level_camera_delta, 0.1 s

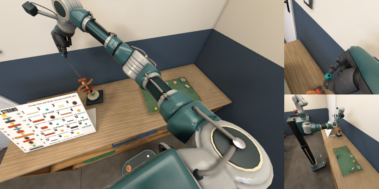R -401 275 448, -24 92 -30, -78 -1 62, 5, tips 15 32 125, 15 61 126, 6 44 71, -10 41 63, -21 39 57. Base. Head -28 55. Camera 687, 0 82 57, 100 0 0

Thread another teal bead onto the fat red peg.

R499503500500500499495t500505499i500496499m500500500r500500500l500500500 B500500500 E500500
